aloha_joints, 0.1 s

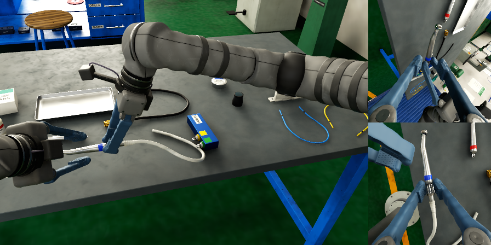R joints 68 23 -61 87 98 -104 38, 633 -41 98, 24 28 -93, 77 -64 0, 16. L joints 59 33 -53 87 -111 73 -119, 642 35 131, 23 -75 -62, 57 -41 71, 34. Camera 206 290 588, 44 -64 -63, -80 -60 4
[1.034, 0.568, -0.921, 1.521, -1.935, 1.276, -2.077, 0.27, 1.182, 0.399, -1.057, 1.520, 1.718, -1.822, 0.657, 0.13]

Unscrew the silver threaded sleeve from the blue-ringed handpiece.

[1.035, 0.568, -0.921, 1.521, -1.935, 1.276, -2.077, 0.27, 1.186, 0.406, -1.051, 1.532, 1.734, -1.827, 0.639, 0.00]
